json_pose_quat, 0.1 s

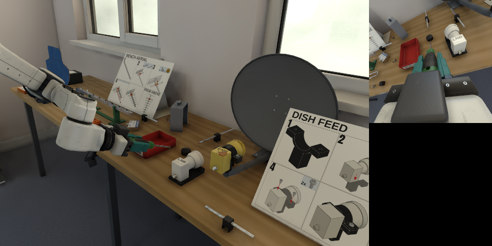R 697 -208 124, 90 -11 -43, -21 -96 -18, 33. Base. Camera 169 -772 526, 74 55 -39, 61 -79 2
{"arm": {"position": [0.697, -0.208, 0.124], "rotation": [0.019, -0.835, 0.135, -0.533], "gripper": 0.033}, "base": [0.000, 0.000, 0.000]}

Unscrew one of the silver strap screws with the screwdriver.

{"arm": {"position": [0.700, -0.215, 0.185], "rotation": [0.049, -0.876, 0.216, -0.428], "gripper": 0.000}}
